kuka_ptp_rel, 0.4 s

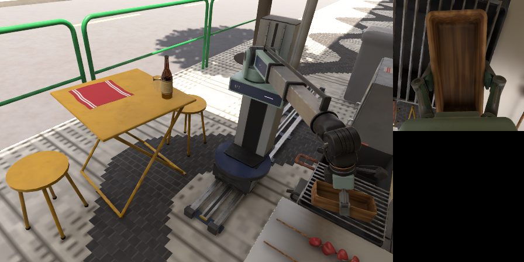R joints -38 95 210 230 19 -88 -68, 734 629 185, -10 34 -93, 96 28 0, 74. Torso joints 551. Camera 1437 546 796, -67 -46 -58, -60 80 5

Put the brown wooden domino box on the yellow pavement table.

PTP_REL {A1 1.66, A2 4.29, A3 -6.2, A4 -6.6, A5 0.15, A6 -4.42, A7 0.33}
GRIP(64.6)
